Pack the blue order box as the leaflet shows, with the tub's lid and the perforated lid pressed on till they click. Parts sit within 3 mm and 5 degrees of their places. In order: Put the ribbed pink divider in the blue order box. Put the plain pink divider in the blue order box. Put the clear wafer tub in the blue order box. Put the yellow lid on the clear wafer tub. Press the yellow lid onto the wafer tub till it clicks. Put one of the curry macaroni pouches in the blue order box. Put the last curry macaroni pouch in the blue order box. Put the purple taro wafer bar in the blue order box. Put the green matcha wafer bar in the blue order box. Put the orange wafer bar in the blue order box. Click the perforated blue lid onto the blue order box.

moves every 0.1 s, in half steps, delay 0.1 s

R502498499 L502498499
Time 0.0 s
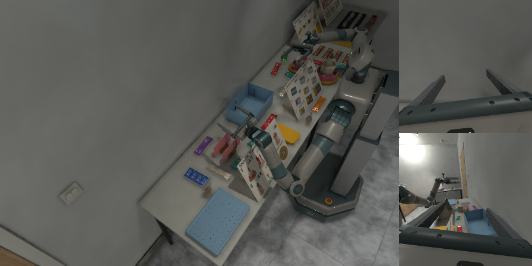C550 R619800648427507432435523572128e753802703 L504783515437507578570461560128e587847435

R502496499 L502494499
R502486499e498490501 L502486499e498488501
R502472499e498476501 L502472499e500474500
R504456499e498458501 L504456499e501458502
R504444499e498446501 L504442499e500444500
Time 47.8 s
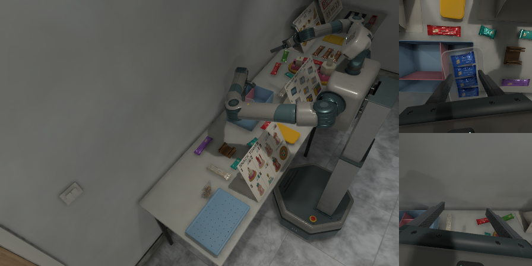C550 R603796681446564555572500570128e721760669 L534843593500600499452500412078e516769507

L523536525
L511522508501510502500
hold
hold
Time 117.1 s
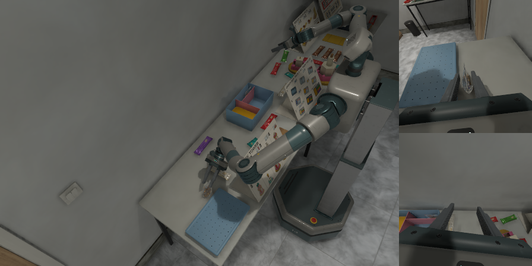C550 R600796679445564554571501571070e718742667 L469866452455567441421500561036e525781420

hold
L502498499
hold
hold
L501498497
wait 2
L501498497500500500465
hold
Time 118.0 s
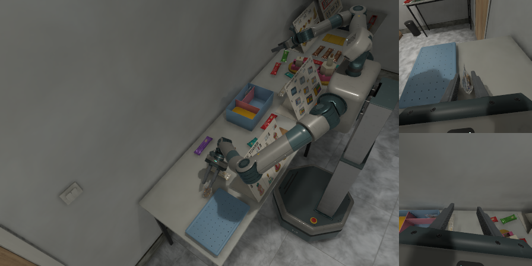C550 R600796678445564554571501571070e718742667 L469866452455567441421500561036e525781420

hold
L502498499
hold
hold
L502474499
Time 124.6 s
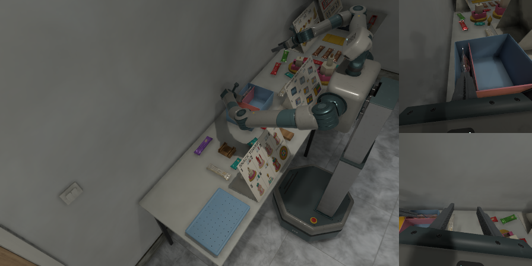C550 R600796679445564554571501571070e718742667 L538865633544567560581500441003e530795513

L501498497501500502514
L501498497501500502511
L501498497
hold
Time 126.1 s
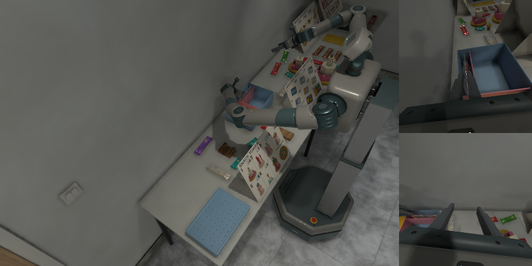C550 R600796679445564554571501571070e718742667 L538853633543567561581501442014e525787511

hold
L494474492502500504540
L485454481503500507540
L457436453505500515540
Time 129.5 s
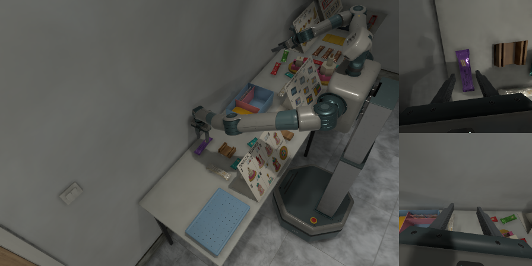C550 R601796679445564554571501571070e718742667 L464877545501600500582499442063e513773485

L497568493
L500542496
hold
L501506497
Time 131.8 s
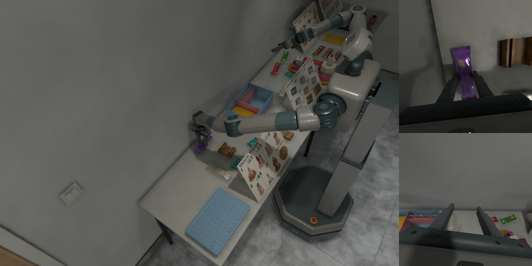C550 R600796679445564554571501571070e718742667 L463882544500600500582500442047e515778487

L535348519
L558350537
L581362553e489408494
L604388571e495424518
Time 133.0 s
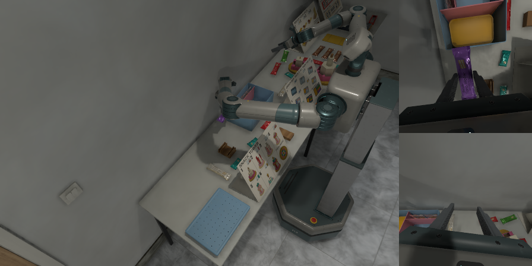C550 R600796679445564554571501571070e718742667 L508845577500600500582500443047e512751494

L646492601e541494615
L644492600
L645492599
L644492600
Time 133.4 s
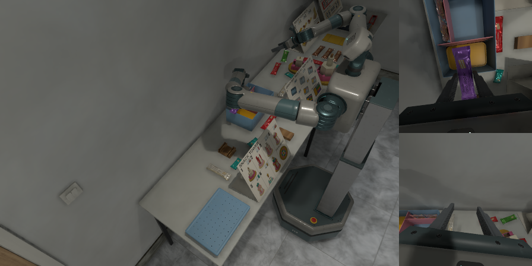C550 R601796679445564554571501571070e718742667 L531844593500600499581500442047e518750511

L644496600
L644502600
L643510598
L633526591
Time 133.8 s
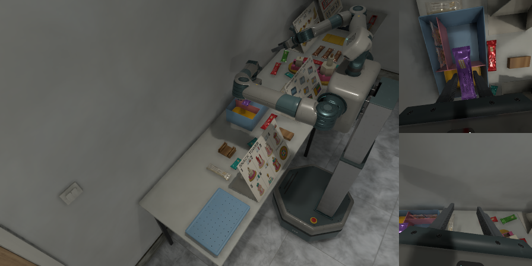C550 R600796679445564554571501571070e718742667 L553844609500600499581500442047e528751529

L619542580
L587554557
L556556536
L527542516
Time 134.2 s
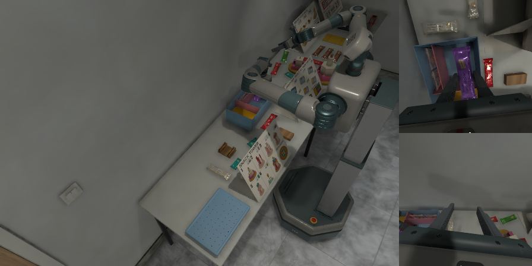C550 R601796679445564554571501571070e718742667 L570851621500600499581499442047e541757544

hold
hold
hold
hold
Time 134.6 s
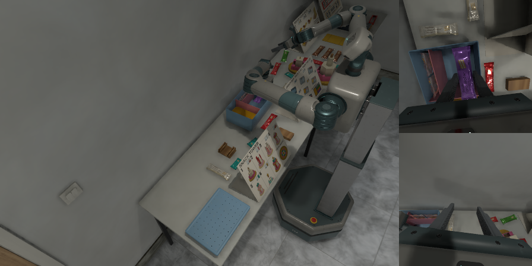C550 R600796679445564554571501571070e718742667 L572855623500600500581500442047e544760547

L503522497502502499500
L502548495
L502580495
L502600495
L501612497
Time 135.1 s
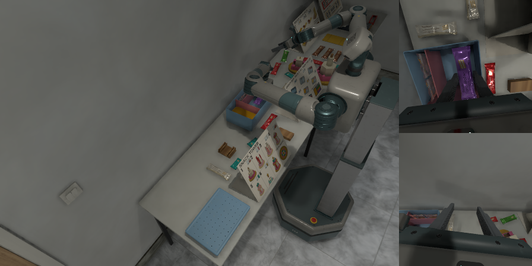C550 R601796679445564554571501571070e718742667 L573861622500600500581500441047e545764547

L501616497
L501604497
L499586498
L501566497
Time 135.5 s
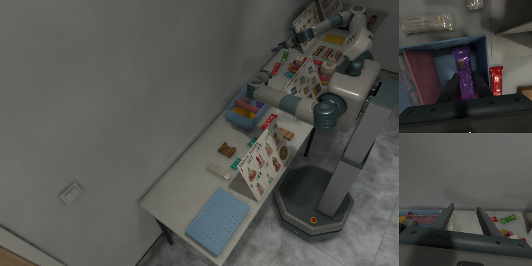C550 R600796679445564554571501571070e718742667 L573879623501600500581499441047e549776548

L501548497
L501530497
L500514496
hold
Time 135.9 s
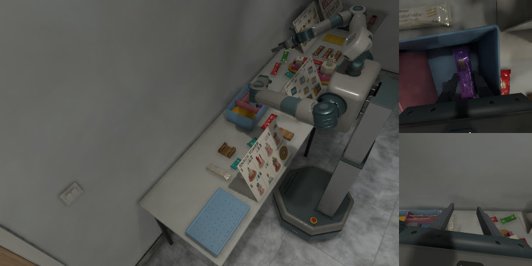C550 R600796679445564554571501571070e718742667 L573888622500600500581500441047e553783548

hold
L501498497501500502514
L499498498500500500507
L501498497
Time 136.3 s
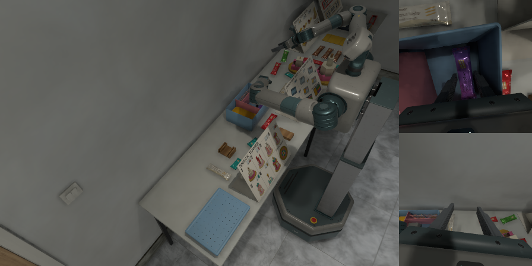C550 R601796679445564554571501571070e718742667 L573889622500600500581500441062e553783548

hold
L501496497
L501484497
L501472497
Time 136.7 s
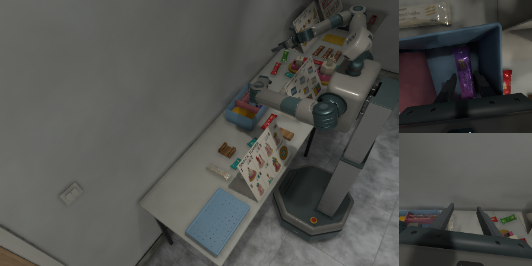C550 R600796679445564554571501571070e718742667 L573889622500600500581500441054e553783548

L501462497
L500460496e490470502
L500470496
hold
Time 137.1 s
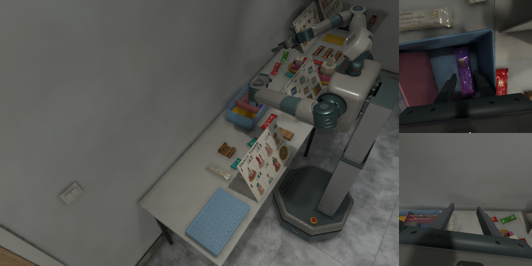C550 R600796679445564554571501571070e718742667 L573884622500600500581500441054e551780548

hold
L501496497
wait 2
L487496506502500499460
L476496515503500501460
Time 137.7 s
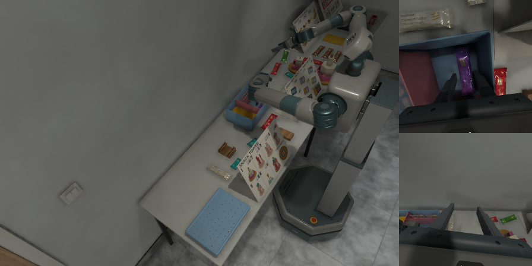C550 R600796679445564554571501571070e718742667 L573882622500600500581500441054e551778548

L464496523501500502460
L460498524500500500485
L465508520
L474518516
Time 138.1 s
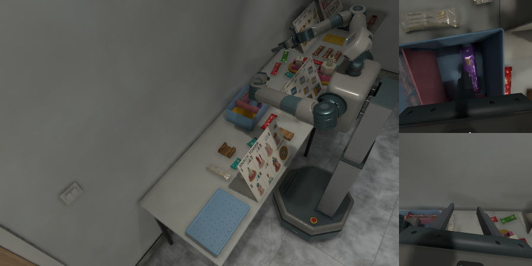C550 R600796679445564554571501571070e718742667 L568882626500600500581500441000e552779549

L484530509
L493536503
L502530495
L512516488
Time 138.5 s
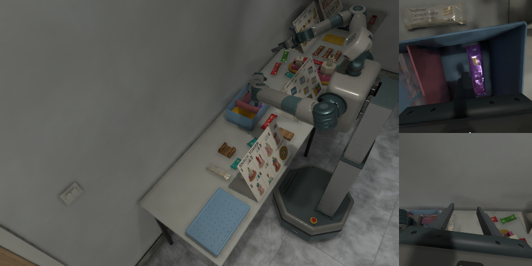C550 R600796679445564554571501571070e718742667 L565886628501600500581499441000e556782550

L518504486
L520500482
L519498485
L517498484
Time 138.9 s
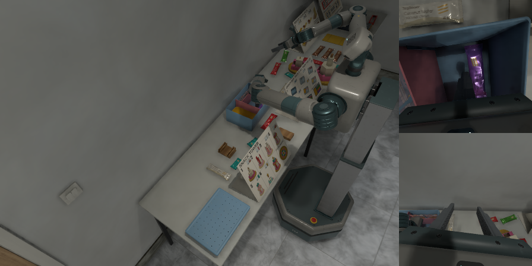C550 R600796679445564554571501571070e718742667 L567888626500600500581500441000e555783550

L514498487
L512498488
hold
L506496493
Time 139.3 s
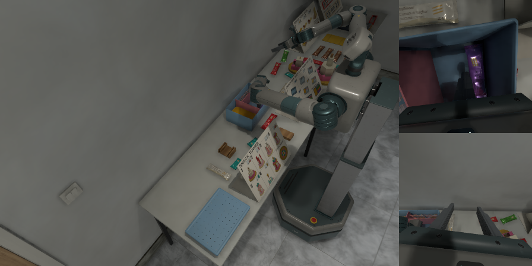C550 R600796679445564554571501571070e718742667 L569888625500600500581500441000e554783549

L499488498
L495478502
L493456503
L495436502
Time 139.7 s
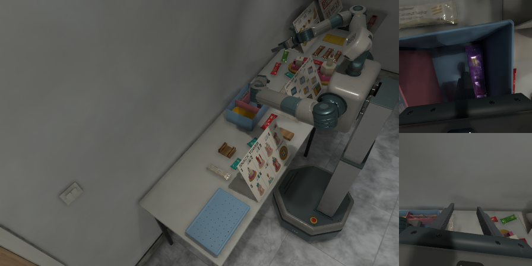C550 R600796679445564554571501571070e718742667 L569887624500600500581500441000e553782549

L497410499
L501390497
L500376496
L502376495
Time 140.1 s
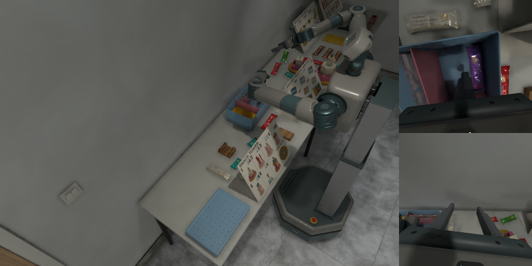C550 R600796679445564554571501571070e718742667 L569876625500600501581500441000e549774548

L502390495
L500412496
L501442497
L501468497
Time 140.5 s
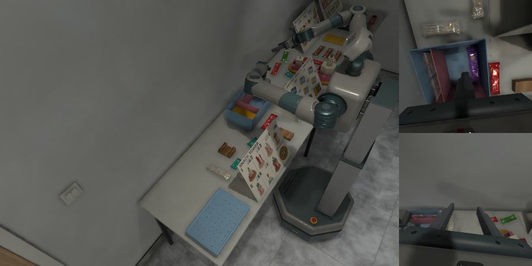C550 R600796679445564554571501571070e718742667 L569859625500600501581500441000e545763547

hold
hold
hold
R510502502503500497500 L480488485504494505500
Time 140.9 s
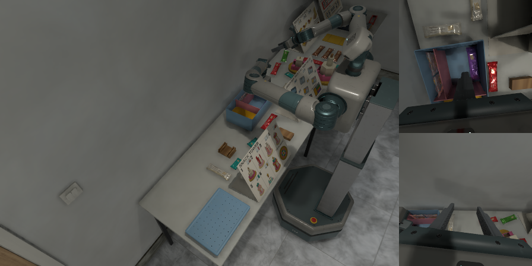C550 R600796679445564554571501571070e718742667 L569855625500600500581500441000e544761547

R521506508506498493500 L456478471510490508500
R539514518509494487500 L421462452519480513500
R550518524512492484500 L396448435525470517500
R565524532517488475500 L374438420531460521500
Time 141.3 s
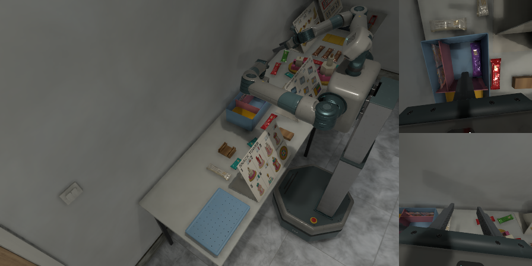C550 R604798681447565555569496572070e720743666 L561852621495600506584507447000e539758542

R577528540523484468500 L362430413536452526500e409430374
R584532546526480460500 L354428410538444527500e419434370
R587534547528478455500e548514481 L353426408542440525500
R586534545529478452500e540516482 L357426402544436524500
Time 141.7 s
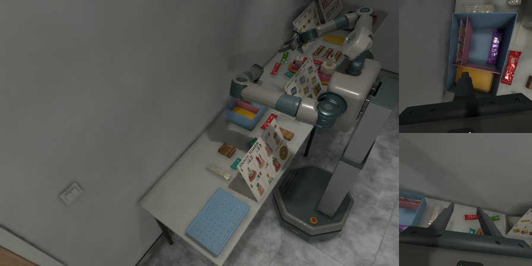C550 R615802687453567558560476576070e728745663 L540841608478595521592527473000e524747523

R583530544528476450500 L361422396546434523500
R581528543525476449500 L368420386548434520500
R581530543524476450500 L374422377549434517500
R581530543523476448500 L385420370550436515500
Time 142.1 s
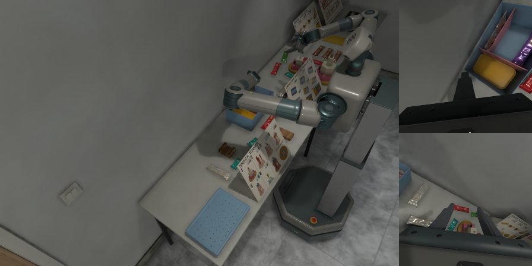C550 R628808695464569563540451577070e736747660 L518830593458585533591540514000e515741501

R581530543521476449500 L395422363550438513500e473512337
R583530544520476447500 L407422356550442508500e485508334
R586532545518476448500 L415424350548444505500
R586532545516476449500 L425424343547448501500
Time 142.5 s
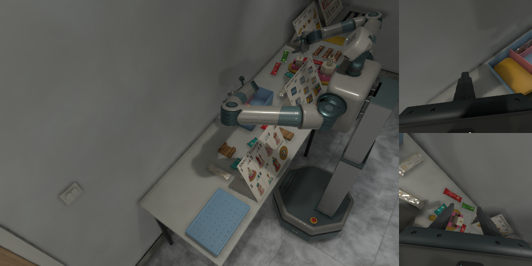C550 R640813702474570566514435575070e741750657 L502818572442572537578536552000e509743475

R585530543514478452500 L433426337545452497500e520510316
R577528540511482460500 L439428335541458495500e535506305
R568524533508486468500 L443430335538462492500e550502309
R554518526505490478500 L448434341533466490500e560500317
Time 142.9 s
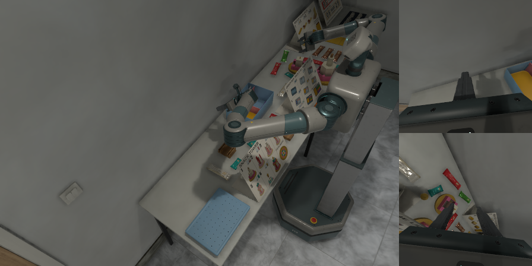C550 R653818709484571569489429570070e746752654 L491807547434564538562519576000e511744446

R539512520504494485500 L454440354527472488500
R525506511 L461450379520478487500
L472462408515486489500
L483476442
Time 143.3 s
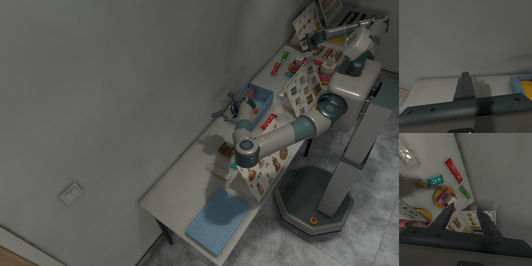C550 R659820712487570570480429568070e749753652 L484798525432563537550503586000e521744418

R503500501
hold
L500496496500498500500
hold
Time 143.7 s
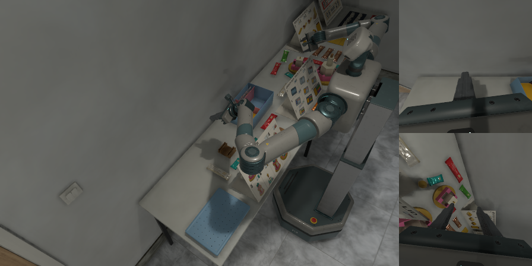C550 R659820712487570570480429568070e750753652 L482796520433564537548500587000e526745410

hold
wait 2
R500496496
hold
hold
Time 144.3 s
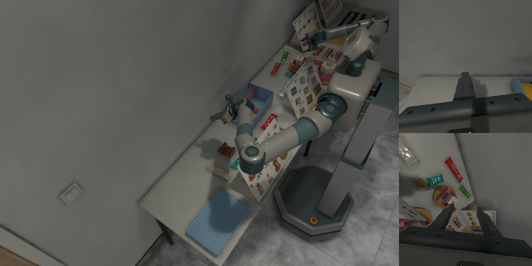C550 R659820712487570570480429568070e750753652 L482796520433564537548500588000e526745411

hold
hold
R501498497 B499497503
B498488512
L502498499 B495476525
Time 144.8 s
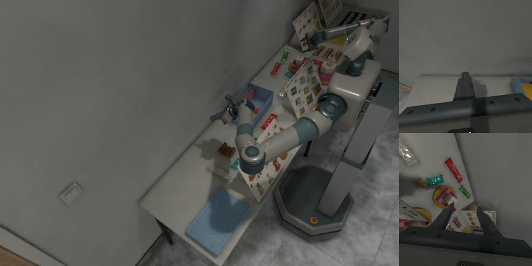C550 R658820712487570570480429568070e750753652 L482796519432564536547500588000e526745411

B493462538
B491451548
B490442557
B489437563
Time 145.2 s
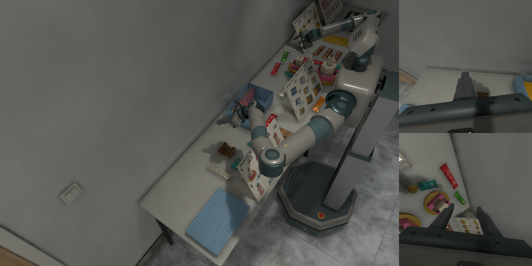C550 R647820721479570568472429565070e745753669 L494796510429564529537500593000e546745407

B489434567
B489434566
B490438563
B490444557
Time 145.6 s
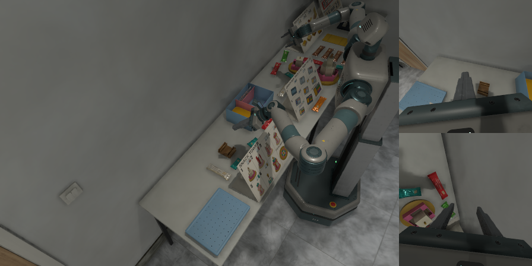C550 R626820734467570563461429559070e732753700 L515796498425564515519500598000e585745406

B492453548
B493464537
B495477524
hold
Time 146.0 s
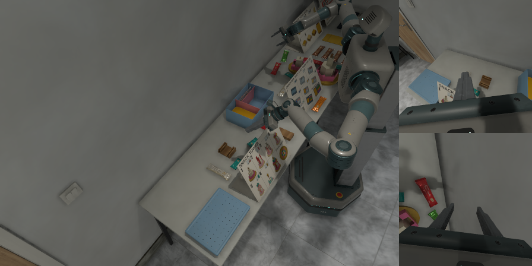C550 R611821740459571558454429554070e718753722 L531795492423564505506500600000e614745410

hold
hold
hold
hold
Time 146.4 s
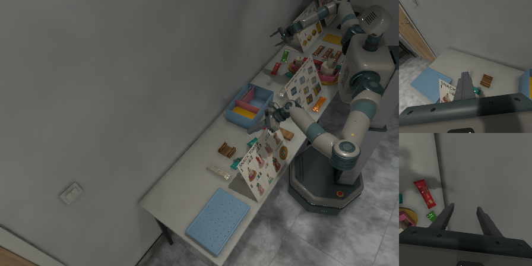C550 R609820739459570558453429553070e717753724 L531796490423564504505500600000e618745410

hold
hold
hold
hold
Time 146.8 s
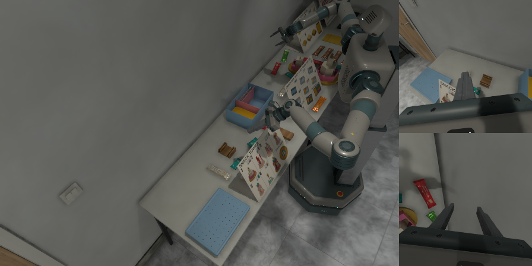C550 R610820740459570558453429553070e717753724 L532796491423564504506500600000e618745410

R512512510498498496500
R525532527494496492500
R547560547488490482500
R563580563483484472500
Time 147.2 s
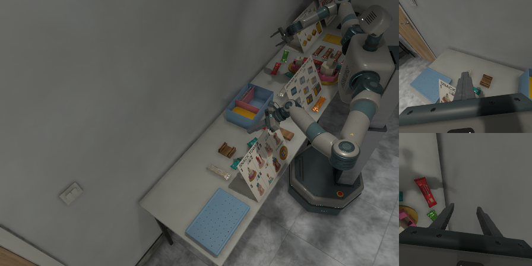C550 R611823742460572556451431553070e718753724 L532796491423564504506500600000e618745410

R576598576475478461500
R584608582469472455500
R588614584463468451500
R590616586459464451500
